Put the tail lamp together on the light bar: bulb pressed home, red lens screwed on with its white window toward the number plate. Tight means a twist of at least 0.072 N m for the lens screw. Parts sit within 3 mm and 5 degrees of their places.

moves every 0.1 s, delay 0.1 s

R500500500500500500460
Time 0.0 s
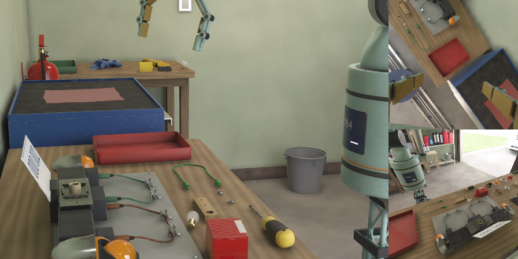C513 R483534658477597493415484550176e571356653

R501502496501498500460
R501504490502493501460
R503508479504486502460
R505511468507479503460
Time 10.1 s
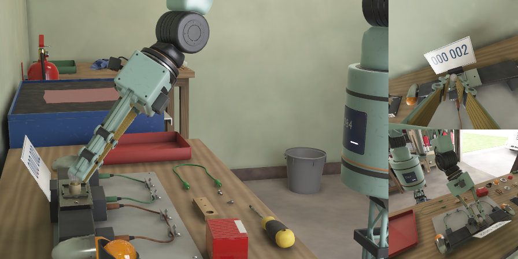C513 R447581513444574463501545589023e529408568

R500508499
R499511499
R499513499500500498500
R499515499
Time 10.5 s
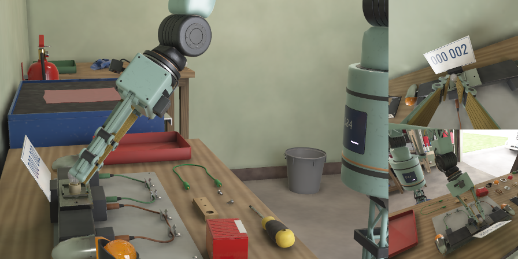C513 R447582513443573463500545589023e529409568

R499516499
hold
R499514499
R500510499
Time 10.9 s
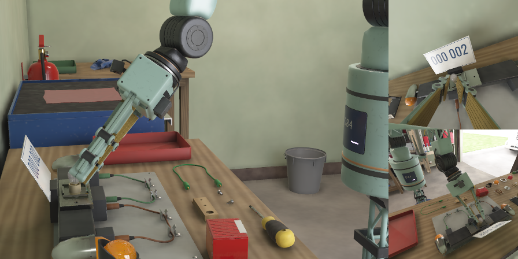C513 R447582513443573463500545589023e529409568

R500506499
R500501499
R500499499
R500498500
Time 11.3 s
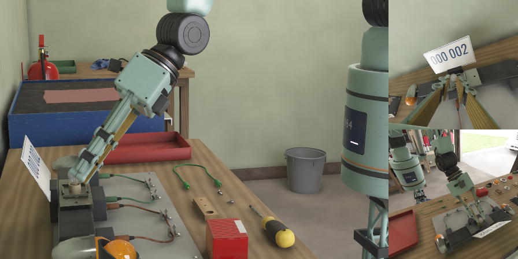C513 R447581513445575463501545589023e529408569

hold
hold
hold
hold
hold
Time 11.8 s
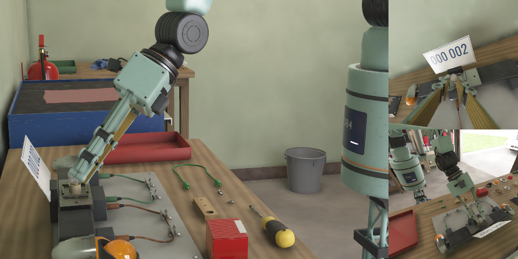C513 R447581513445575463501545589023e530408569

R500500500
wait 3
R500500500500500500510
R500500500500500500509
hold
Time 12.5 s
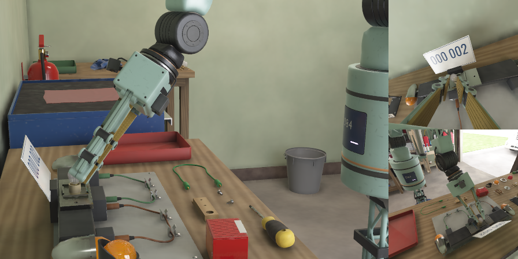C513 R447581513445575463502545589024e530408569

hold
hold
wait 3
R502495502
R504490503
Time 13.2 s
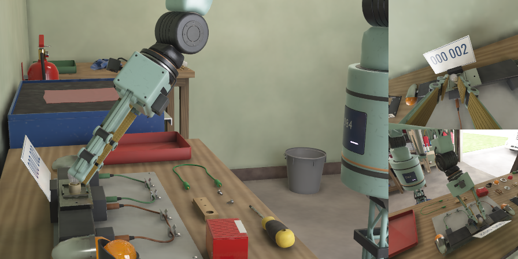C513 R447581513445575463501545589032e530407569

R511487502501499499500
R518488498502499497500
R528489491503498494500
R537492483505497490500
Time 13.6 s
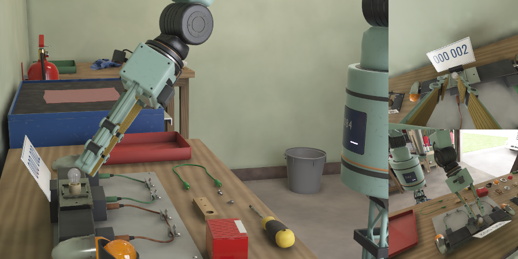C513 R453576513447577464501544590032e536401570

R545499474508496487500
R550503468509495486540
R553505465510494486540
R552505466510494486540
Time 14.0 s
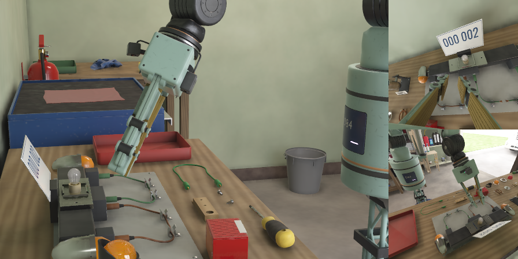C513 R472576502463588470502534594032e546397562

R553504464511494486540
R556505461512494487540
R556505461512494487539
R554505464512494487500
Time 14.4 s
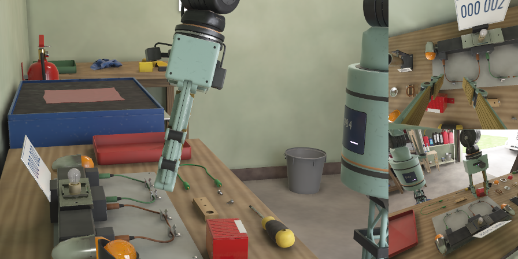C513 R495578488482597483500517598078e556399550

R548505468510494488500
R542505472509495491500
R530504480506497493500
R520503487504498495500
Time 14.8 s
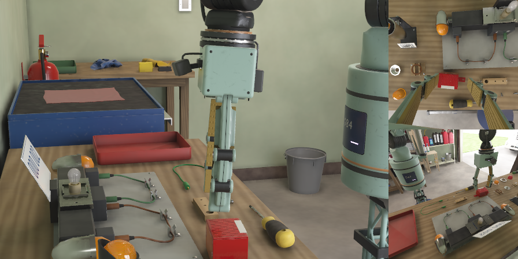C513 R513579475496600497494502600096e562405538

R509501494
R503500498500499498500
hold
hold
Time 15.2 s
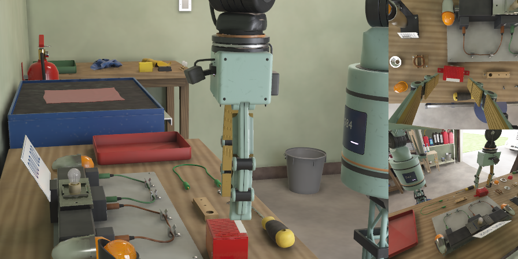C513 R517580473500600500492500600096e563406536

hold
hold
hold
R499503500
R499507500500498500500
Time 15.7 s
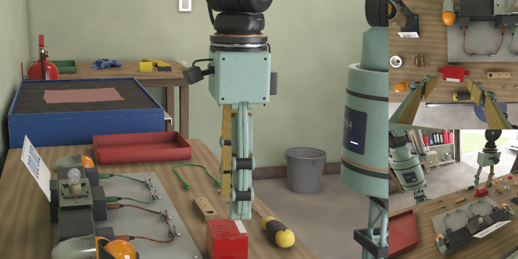C513 R517580473500600500492500600096e562407536

R500514499
R500520499500498500500
R500526499
R499528500
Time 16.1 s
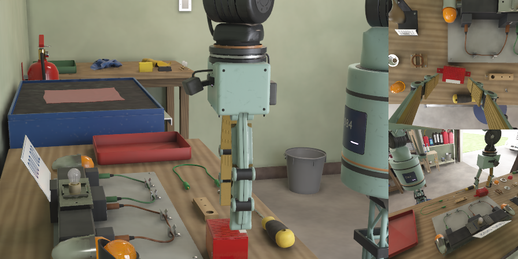C513 R517586472500600500489500599096e560412533

R500525501
R500519500
R500513500
R500508500
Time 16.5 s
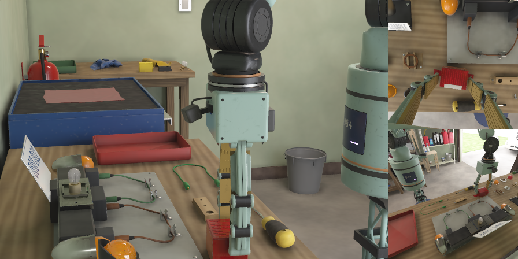C513 R517596472500600500489500599096e558418530

hold
hold
R500500500
hold
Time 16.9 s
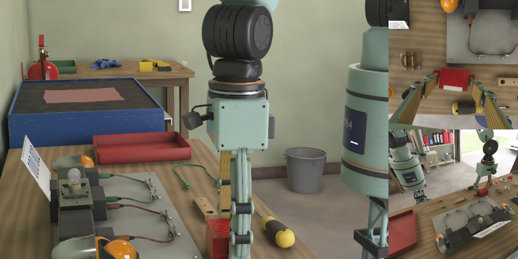C513 R517598473500600500489500599096e558418530

R500500500500499500481
hold
hold
hold
hold
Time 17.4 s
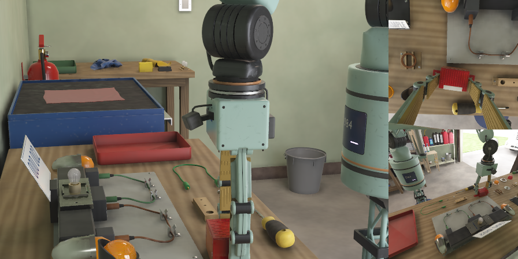C513 R517598473500600500489500599079e558418530

hold
hold
R500500500500500500496
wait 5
R500497500
R500492500500501500500
R498485501500503500500
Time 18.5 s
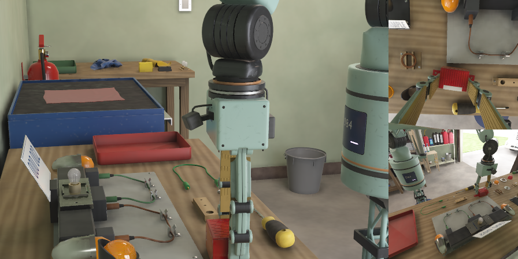C513 R517597473500600500489500599079e558417531

R495480502500507500500
R490474506500514500500
R486471509500520500500
R481469511500527500500
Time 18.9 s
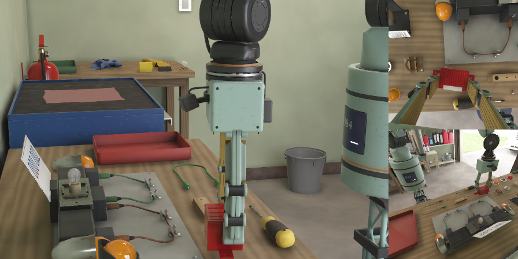C513 R514588474500600499504501600079e559410536

R478470513500532500500
R476470514500534500500
R475471515499535500500
R474476515500535500500
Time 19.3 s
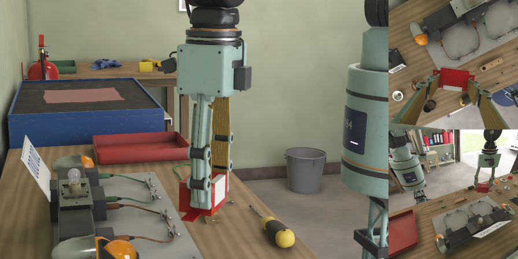C513 R505575480499600498549502587079e556403545

R472482517500535500500
R470489518501534500500
R468494519501534500500
R467498519501535500500
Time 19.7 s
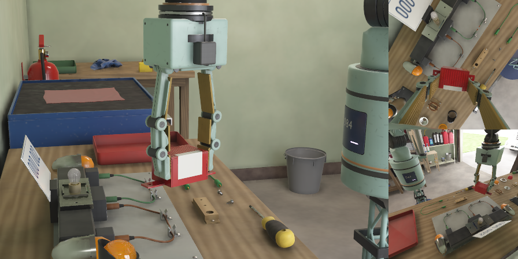C513 R493568487499600499586501551079e551402551

R467500520501535500500
R466500521501535500500
R466500520501534500500
R466500520501534500500
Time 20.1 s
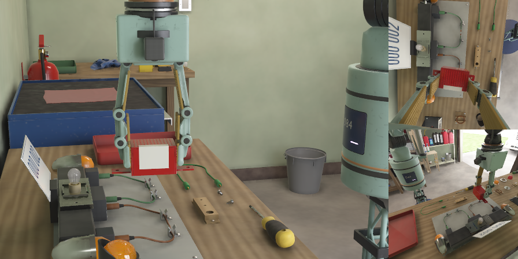C513 R478567496501600500600499501079e542405556

R466500520501534501500
R466500521501534501500
R466500521501535501500
R466500520501535501500
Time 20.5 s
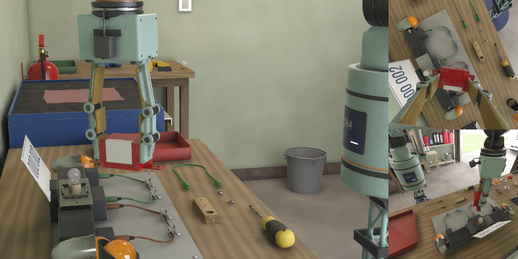C513 R464567505501600501588499452079e534409562

R466500519501534501500
R467501516500533501500
R468503512500532502500
R471503505500528502500
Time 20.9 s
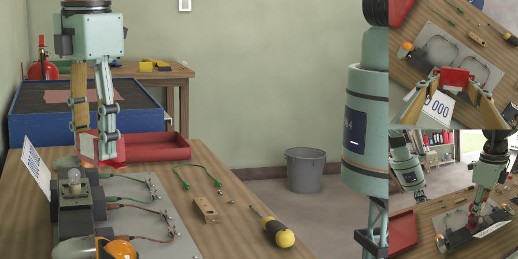C513 R450568512502600501553499415079e526414566

R476504499500523502500
R483504496500516502500
R489503495500510502500
R495501496500505502500
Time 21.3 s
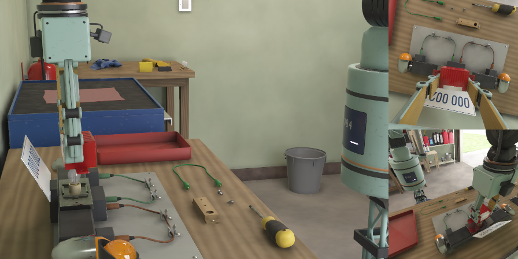C513 R440569512501600501525500403079e522420566

R498501498
hold
hold
hold
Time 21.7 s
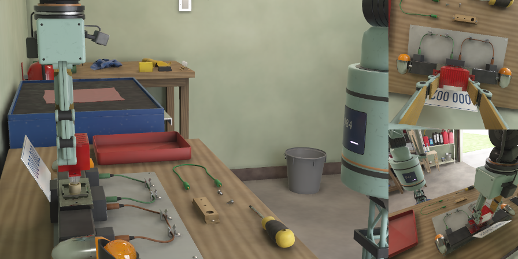C513 R440569511500600501523501403079e522420566

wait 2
R500502500
R500504500
R500509500499500500500
R500513500
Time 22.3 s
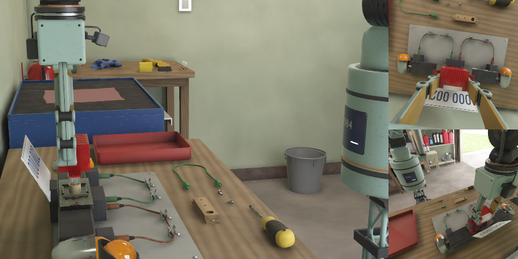C513 R440571511500600501523501403079e521421565

R500518500
R501521500
R500519500
R500515500
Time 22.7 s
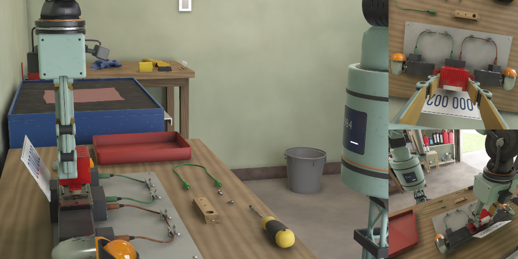C513 R440579511500600500523500403079e519425564

R500509500
R500506500
R500504500
R500503500
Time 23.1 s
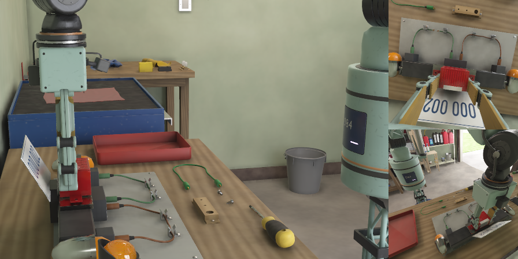C513 R440582511500600500523500403079e519427564

R500502500
hold
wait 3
R500501500500500500515
hold
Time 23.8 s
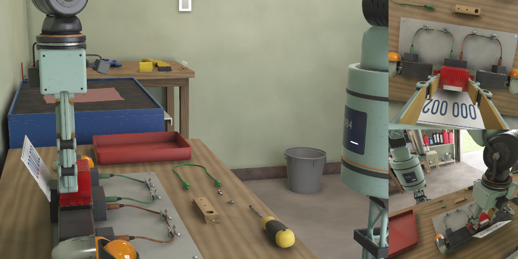C513 R440583511500600500523500403079e518427564

hold
hold
hold
hold
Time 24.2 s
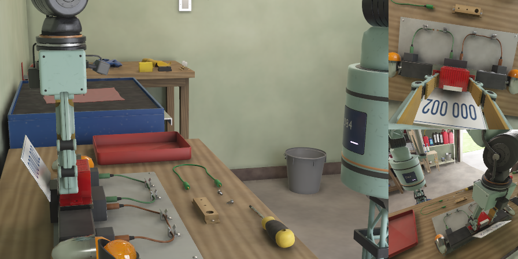C513 R440583511500600500523500403094e518427563

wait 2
R500495500
R501490500
R503482500
R507479501
R516481505
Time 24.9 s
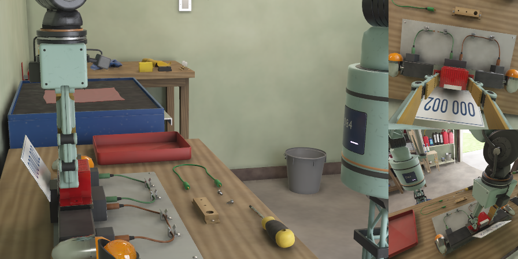C513 R440578511500600500523500403094e521423565

R528488508500501499500
R541499512
R550508515501501499460
R556514516501501499460
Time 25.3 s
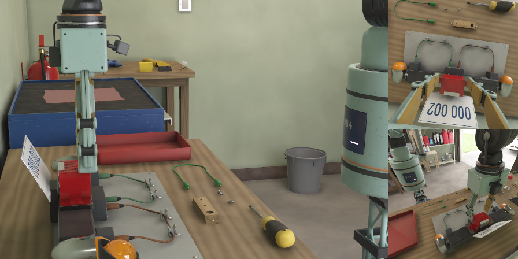C513 R454575515499600499522499402094e529411566

R558516516501501499460
R559516517501500498460
R559517517501500498460
R559517517501500498464
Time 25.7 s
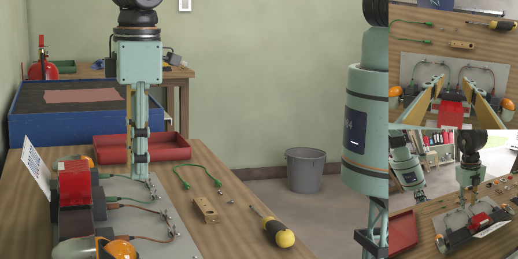C513 R478582522499600499521500402045e538402566

R559517517
R558517517
R557517517501499498500
R552516515
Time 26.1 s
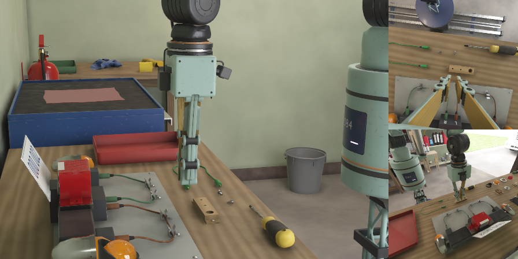C513 R503589529498600499521500402017e545398562

R543513512
R531509509501499498500
R520506506
R509503503
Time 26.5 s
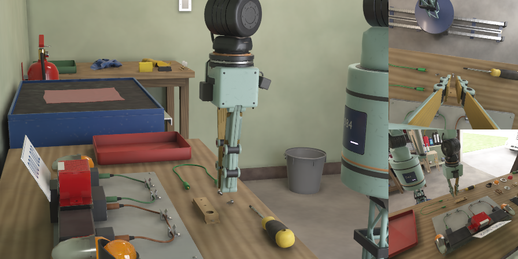C513 R520594534498600500522500403017e548397559

hold
hold
R500500500500500499500
R500500500
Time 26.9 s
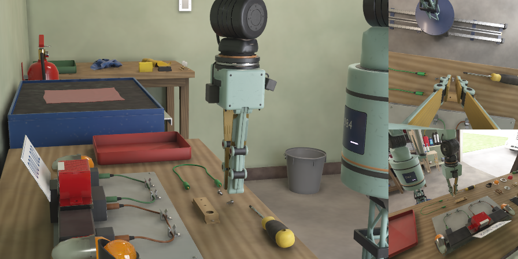C513 R521594534500600500522500403017e548397559

hold
hold
hold
R502503500
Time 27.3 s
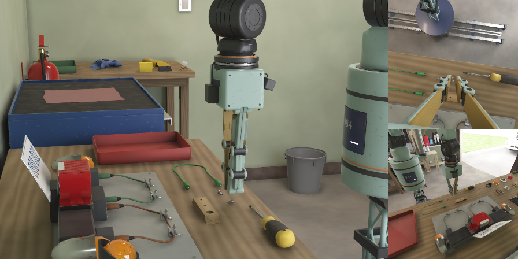C513 R521594534500600500522500403017e548397559

R504507501
R506511501
R506514501
R504514500
